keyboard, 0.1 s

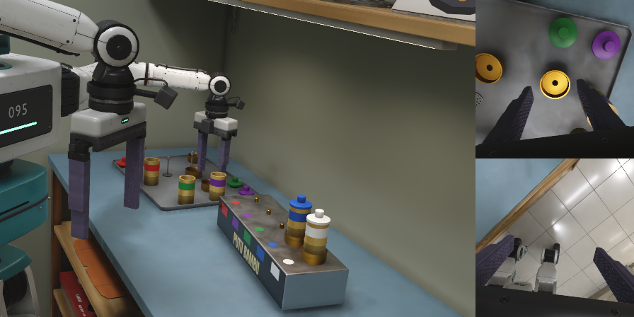R -164 376 879, 0 100 0, -38 0 -92, 128. L -24 574 1724, 0 100 0, 76 0 -65, 70. Base. Camera 637, 3 29 96, 100 -9 0

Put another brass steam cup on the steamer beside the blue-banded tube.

L> f9
